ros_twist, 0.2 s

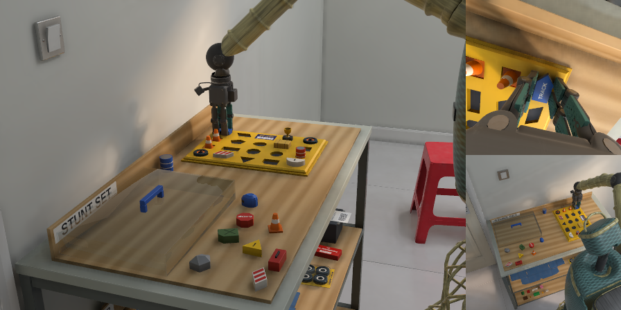R 872 -372 842, 0 0 -100, -6 -100 0, 31. Camera 295 1398 1512, 27 -88 -38, -96 -28 -3

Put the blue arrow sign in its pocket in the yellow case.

twist: {linear: {x: 0.000, y: 0.000, z: 0.000}, angular: {x: 0.00, y: 0.00, z: 0.00}}
gripper: {position: 0.044}
